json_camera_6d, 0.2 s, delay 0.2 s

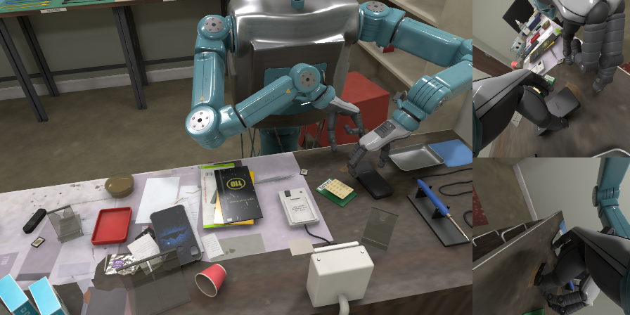R 305 -41 961, 20 96 20, 95 -24 21, 47, tips 15 5 124, 15 89 125, 7 44 74. L 338 24 911, 3 78 63, 95 -22 23, 69, tips 15 -5 125, 21 -89 125, 4 -89 125. Base. Camera 646, -5 -77 -63
{"right": {"position": [0.305, -0.041, 0.961], "rotation": [-0.246, -0.148, 0.958, 0.948, -0.242, 0.206], "gripper": 0.047, "thumb": [0.015, 0.005, 0.124], "index": [0.015, 0.089, 0.125], "middle": [0.007, 0.044, 0.074]}, "left": {"position": [0.338, 0.024, 0.911], "rotation": [-0.322, -0.589, 0.741, 0.946, -0.224, 0.233], "gripper": 0.069, "thumb": [0.015, -0.005, 0.125], "index": [0.021, -0.089, 0.125], "middle": [0.004, -0.089, 0.125]}, "base": [0.000, 0.000, 0.000]}

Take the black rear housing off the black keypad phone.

{"right": {"position": [0.305, -0.041, 0.961], "rotation": [-0.246, -0.148, 0.958, 0.948, -0.242, 0.206], "gripper": 0.047, "thumb": [0.015, 0.005, 0.124], "index": [0.015, 0.090, 0.125], "middle": [0.007, 0.044, 0.074]}, "left": {"position": [0.338, 0.032, 0.917], "rotation": [-0.322, -0.589, 0.741, 0.946, -0.225, 0.233], "gripper": 0.070, "thumb": [0.015, -0.005, 0.125], "index": [0.021, -0.089, 0.125], "middle": [0.004, -0.090, 0.125]}, "base": [0.000, 0.000, 0.000]}
